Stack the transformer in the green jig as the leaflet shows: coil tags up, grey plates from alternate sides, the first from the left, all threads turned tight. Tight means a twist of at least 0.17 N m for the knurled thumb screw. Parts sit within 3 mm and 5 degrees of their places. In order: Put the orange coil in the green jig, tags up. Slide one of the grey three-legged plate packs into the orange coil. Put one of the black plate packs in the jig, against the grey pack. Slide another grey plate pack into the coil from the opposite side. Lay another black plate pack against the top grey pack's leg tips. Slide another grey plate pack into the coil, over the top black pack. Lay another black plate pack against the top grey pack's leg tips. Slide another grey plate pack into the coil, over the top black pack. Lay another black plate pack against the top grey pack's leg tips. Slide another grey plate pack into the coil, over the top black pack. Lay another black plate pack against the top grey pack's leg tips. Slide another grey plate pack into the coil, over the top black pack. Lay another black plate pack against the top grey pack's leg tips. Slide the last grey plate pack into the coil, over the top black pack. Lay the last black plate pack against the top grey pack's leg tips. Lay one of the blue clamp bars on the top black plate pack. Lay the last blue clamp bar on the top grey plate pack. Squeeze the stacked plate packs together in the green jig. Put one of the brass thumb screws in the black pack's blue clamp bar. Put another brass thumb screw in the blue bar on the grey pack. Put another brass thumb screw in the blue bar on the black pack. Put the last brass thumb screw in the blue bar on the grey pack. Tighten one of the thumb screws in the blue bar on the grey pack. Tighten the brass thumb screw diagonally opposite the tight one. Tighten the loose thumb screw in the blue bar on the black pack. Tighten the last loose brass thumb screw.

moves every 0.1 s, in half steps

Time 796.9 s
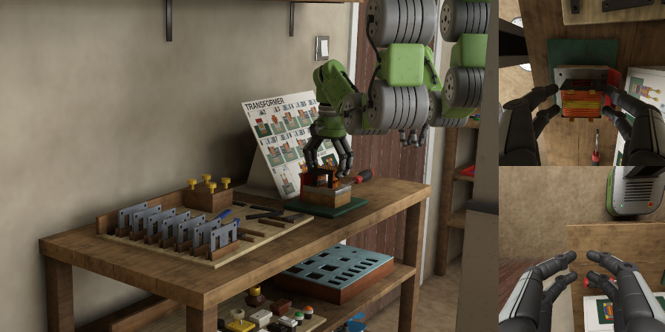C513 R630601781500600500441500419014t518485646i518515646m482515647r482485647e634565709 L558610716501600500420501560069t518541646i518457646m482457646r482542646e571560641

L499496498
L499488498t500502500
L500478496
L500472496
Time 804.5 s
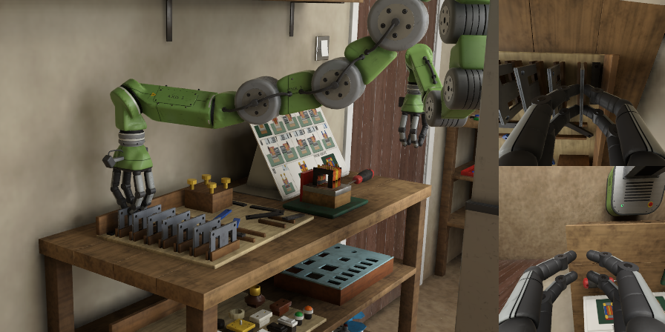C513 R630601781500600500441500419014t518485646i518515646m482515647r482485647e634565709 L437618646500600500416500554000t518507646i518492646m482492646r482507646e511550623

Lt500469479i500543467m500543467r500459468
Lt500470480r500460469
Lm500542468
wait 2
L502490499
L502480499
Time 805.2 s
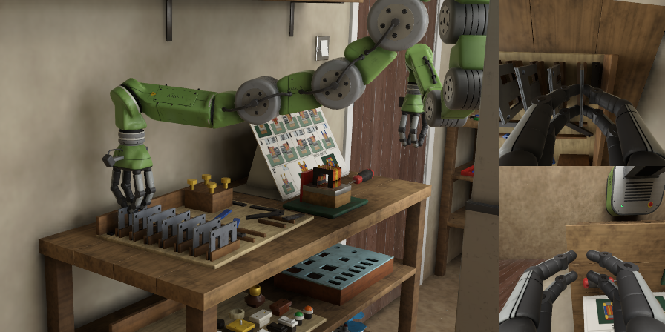C513 R630601781500600500441500419014t518485646i518515646m482515647r482485647e634565709 L437617646500600500416500554000t518506646i518492646m482493646r482507646e511550623

L502466499
L504452498500498500500
L510440502502494495500
L521436505503490487500
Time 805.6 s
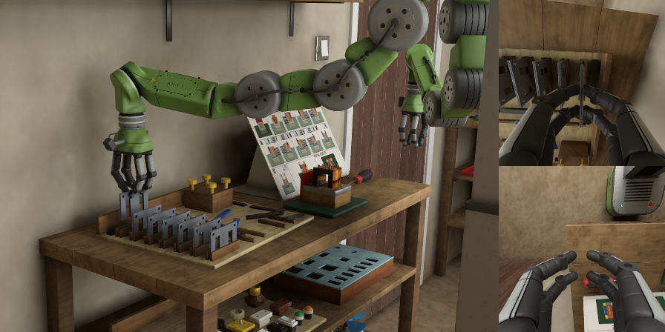C513 R630601781500600500441500419014t518485646i518515646m482515647r482485647e634565709 L438606646503600501414502551000t518506646i518492646m482493646r482507646e511547623

L538438512502484479500
L556446521503478471500
L575458529507474465500
L592472534507470461500e510464502
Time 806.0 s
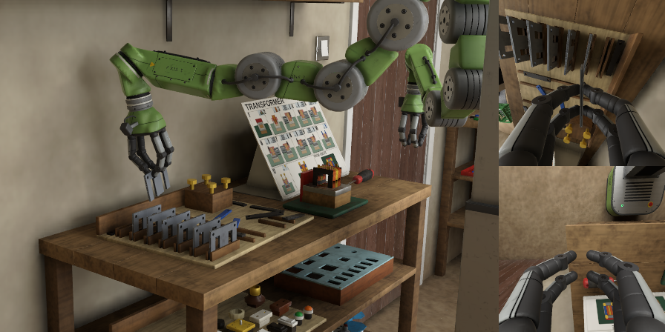C513 R630601781500600500441500419014t518485646i518515646m482515647r482485647e634565709 L452596652523597507409519536000t518506646i518492646m482493646r482507646e511537624

Re498500501 L599488535506468459500e516484501
L602498537508468458500
L604506536508468458500e525506496
L601508536508468458500
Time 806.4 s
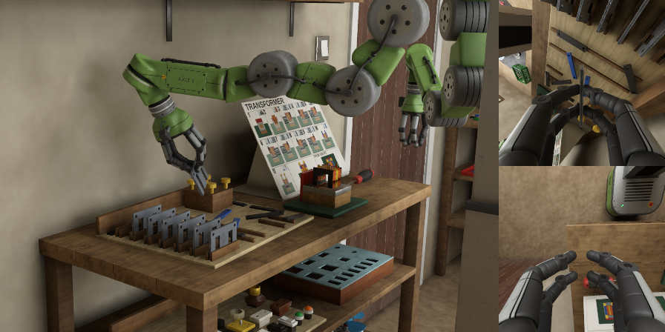C513 R630601781500600500441500419014t518485646i518515646m482515647r482485647e634565709 L475596661546586521411544516000t518506646i518492646m482493646r482507646e518536623

L600512537508468458500e534526492
L602516537508468458500e542540490
L604518536508470458500e547544487
L602518537509468457500e554552486
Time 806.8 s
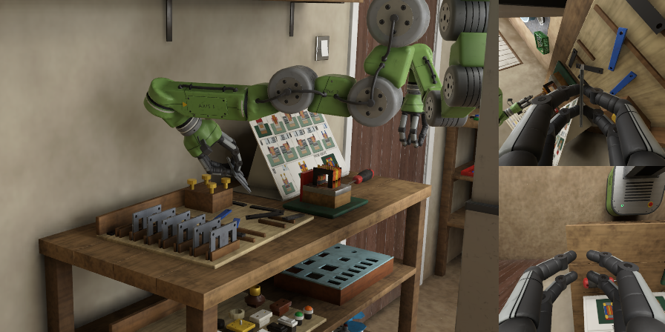C513 R630601781500600500441500419014t518485646i518515646m482515647r482485647e634565709 L497598670562568538426568499000t518506646i518492646m482493646r482507646e528544620

L602522537509468457500e561558482
L603524539508468458500e567554481
L601526540508468458500e571550481
L600530541509468457500e573548480
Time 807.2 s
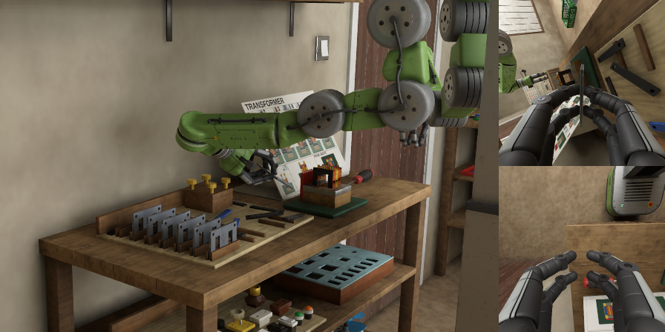C513 R630601781500600500441500419014t518485646i518515646m482515647r482485647e634565709 L519604679568546558452587488000t518506646i518492646m482493646r482507646e544556616

L597534545510468459500
L591538546509468460500
L579540540508472462500
L563538535507476470500
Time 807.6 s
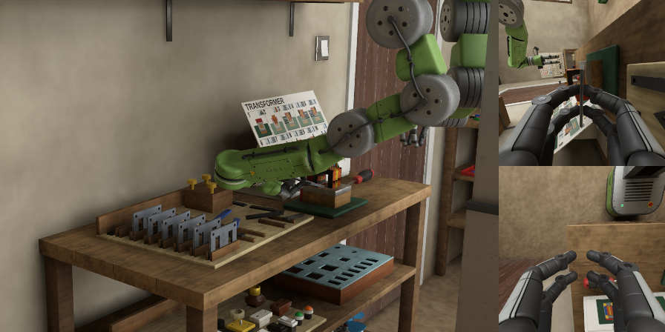C513 R630601781500600500441500419014t518485646i518515646m482515647r482485647e634565709 L537611690563524574480597486000t518506646i518492646m482493646r482507646e560565612

L543530527504482478500
L529520517503488485500
L513510507503492492500
L504504500
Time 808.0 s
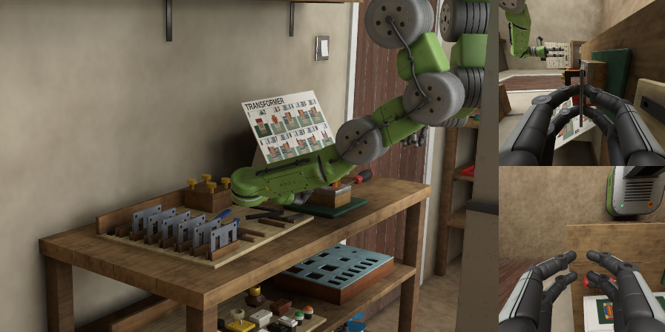C513 R630601781500600500441500419014t518485646i518515646m482515647r482485647e634565709 L541615693559517579490599486000t518506646i518492646m482493646r482507646e564569611

hold
hold
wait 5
L501500497
L502502499
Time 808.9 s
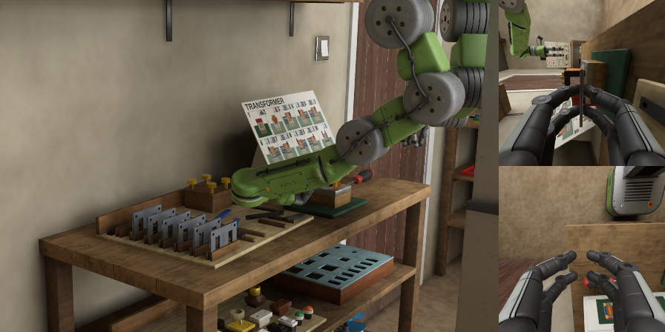C513 R630601781500600500441500419014t518485646i518515646m482515647r482485647e634565709 L542615693559517579490599486000t518506646i518492646m482493646r482507646e565569610

L504502503501500502500
L507502505
L507502505
L505502506
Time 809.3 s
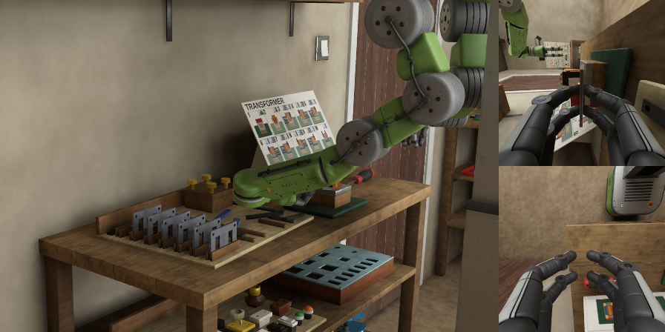C513 R630601781500600500441500419014t518485646i518515646m482515647r482485647e634565709 L543616695559517579490599486000t518506646i518492646m482493646r482507646e565569611

L506500508
L506500508501502502500
L505500506
L505500506
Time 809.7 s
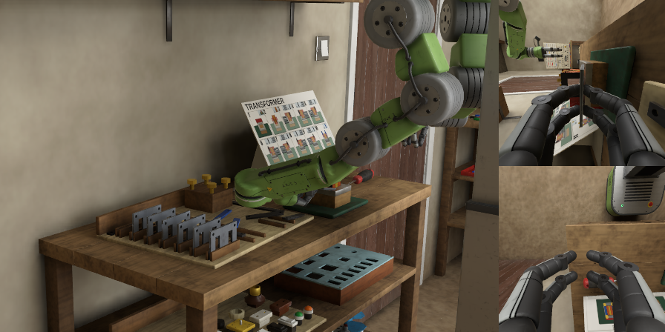C513 R630601781500600500441500419014t518485646i518515646m482515647r482485647e634565709 L544616697559517579489598487000t518506646i518492646m482493646r482507646e565570611

L506498508t500471481i500543466
L506498508
L505498506
L507500505
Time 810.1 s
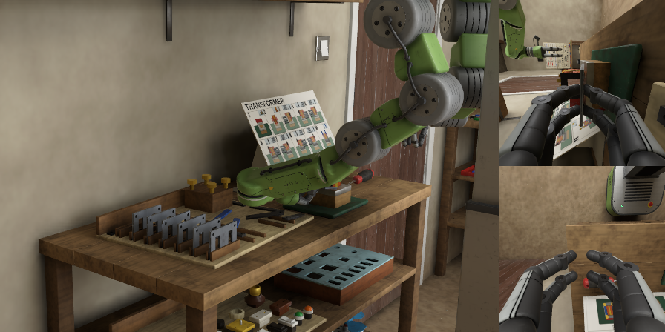C513 R630601781500600500441500419014t518485646i518515646m482515647r482485647e634565709 L545616699559517579489598487000t518506646i518492646m482493646r482507646e565570612

L508500507
L508498507
L507498505
L507498505
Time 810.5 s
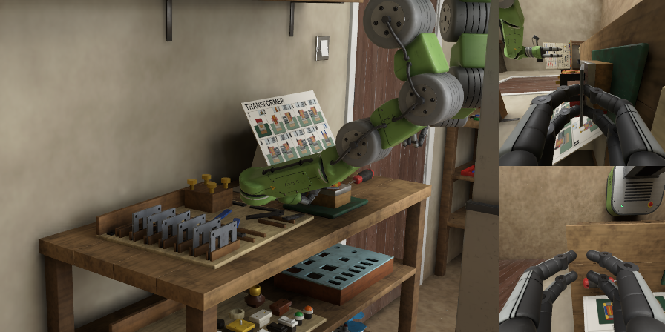C513 R630601781500600500441500419014t518485646i518515646m482515647r482485647e634565709 L547617701559517579489598487000t518506646i518492646m482493646r482507646e565570612

L508500507
L508502507
L505502506
L505502504
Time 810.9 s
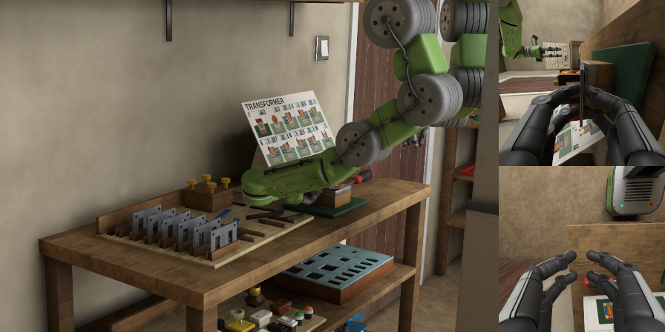C513 R630601781500600500441500419014t518485646i518515646m482515647r482485647e634565709 L548617703559517579489598487000t518506646i518492646m482493646r482507646e565570612

L506504504
L506508504
L505508502
L503506501
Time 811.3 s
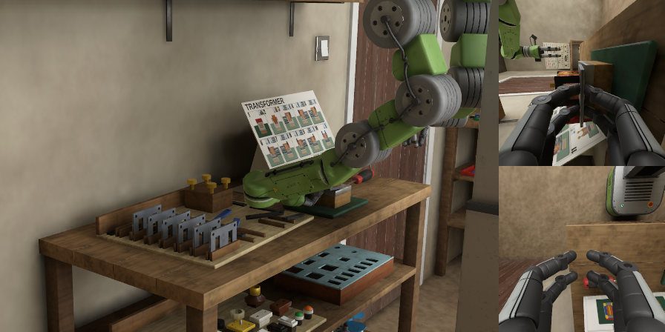C513 R630601781500600500441500419014t518485646i518515646m482515647r482485647e634565709 L549619704559517579489599487000t518507646i518493646m482493646r482507646e565571613

L502506499
L502504499
hold
Li500542467m500540470r500459468
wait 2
Lt500480489i500530482m500529483r500471482
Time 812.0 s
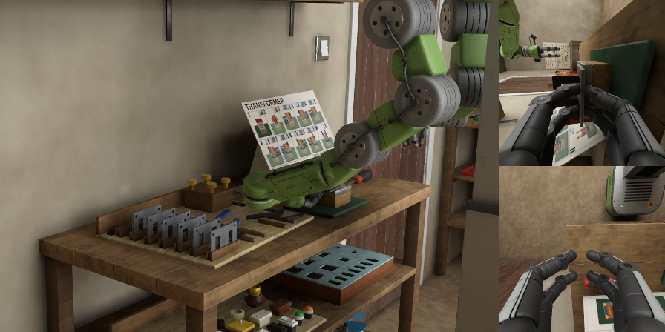C513 R630601781500600500441500419014t518485646i518515646m482515647r482485647e634565709 L549619704559517579489599487000t518507646i518493646m482493645r482507646e565571613

Lt500495498i500508497m500508497r500492497
Lt500501500i500499500m500499500r500501500
Lt500501499
Lt500501499i500499500m500498500r500500499
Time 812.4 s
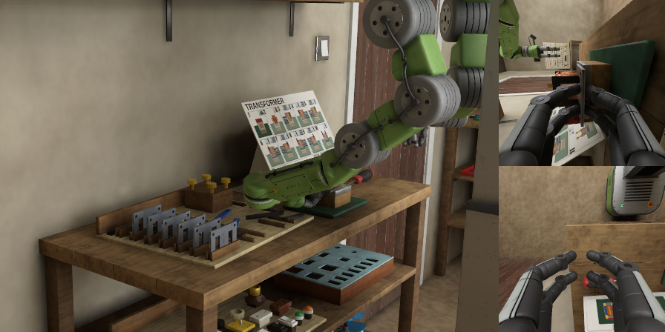C513 R630601781500600500441500419014t518485646i518515646m482515647r482485647e634565709 L549620705559517579489599487003t518510646i518491646m482491646r482510647e565571613

Lt500501499i500498500m500498500r500501499
Lt500506500i500493500m500493500r500506499
Lt500509500i500490500m500491500r500510500
Li500492500r500508500
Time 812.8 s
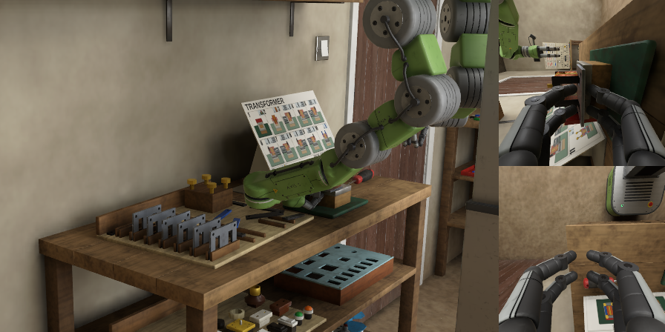C513 R630601781500600500441500419014t518485646i518515646m482515647r482485647e634565709 L549620705559517579489598487018t518517646i518483646m482484646r482517646e565571613

Li500496500
Lr500501500
L496498493498500501500
L494498488495498503500
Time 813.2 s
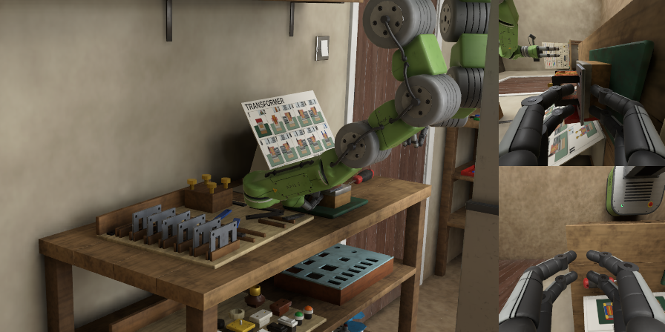C513 R630601781500600500441500419014t518485646i518515646m482515647r482485647e634565709 L548619704559519579488598486022t518519646i518481646m482481646r482519646e565571613

L491498482490498507500
L488496477485500510500
L485496476480500515500
L487498480477500516500
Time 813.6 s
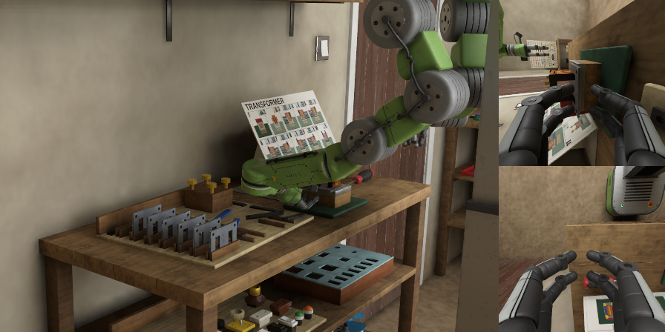C513 R630601781500600500441500419014t518485646i518515646m482515647r482485647e634565709 L545620699556534576480594473023t518519646i518481646m482481646r482519646e568569610

Re500502500 L492502484475500517500e512476494
L495502491473500518500
L499502494474500520500
L501502497478500518500
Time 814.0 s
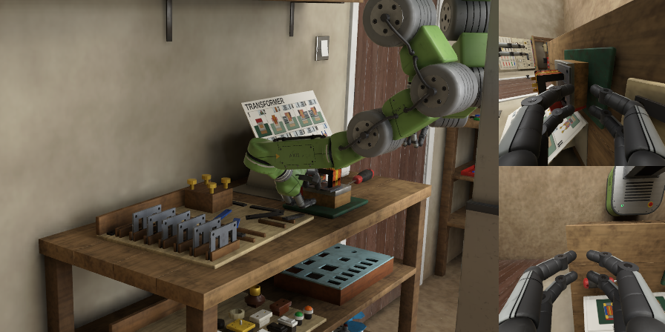C513 R630601781500600500441500419014t518485646i518515646m482515647r482485647e634565709 L544621697549555567467584456023t518519646i518481646m482481646r482519646e571564609

L504500503482500514500
L505500506485500510500
L508500507490500507500
L510498511
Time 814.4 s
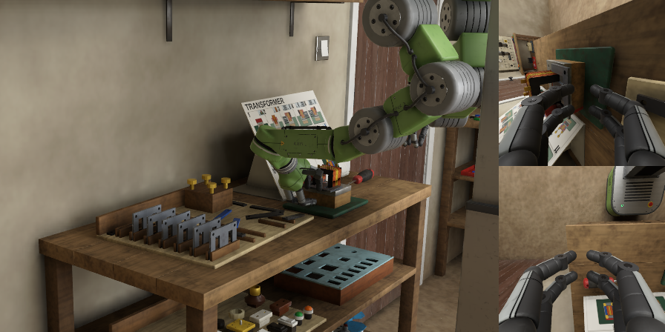C513 R630601781500600500441500419014t518485646i518515646m482515647r482485647e634565709 L546622699545564562462576448022t518519646i518481646m482481646r482519646e572563609

L511498512
L510498511500500500500
L511500508
L508500507m500500501
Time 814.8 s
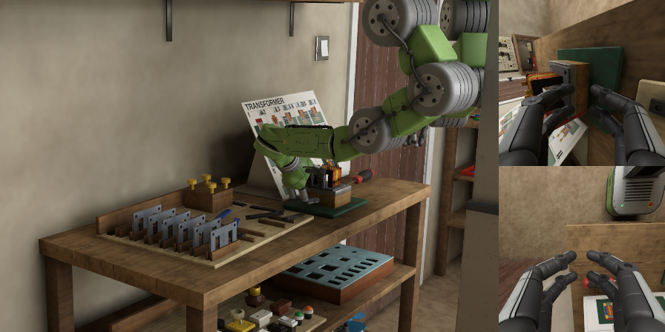C513 R630601781500600500441500419014t518485646i518515646m482515647r482485647e634565709 L548621702545565561462576448022t518519646i518481646m482481646r482519646e571563609

L506500504
L504498503
L503498501m500499500
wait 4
L502500499
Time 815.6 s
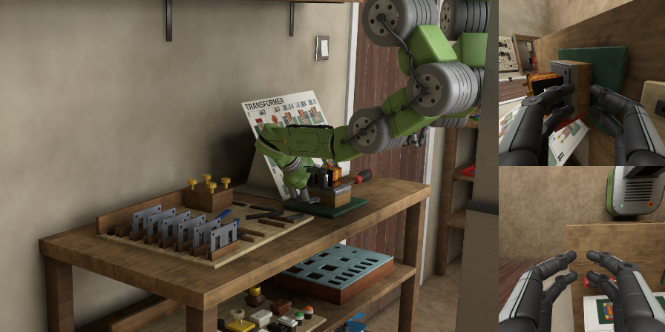C513 R630601781500600500441500419014t518485646i518515646m482515647r482485647e634565709 L548621703545565562462576448022t518519646i518481646m482481646r482519646e571563610

hold
L503500501
L504498503
L505498502
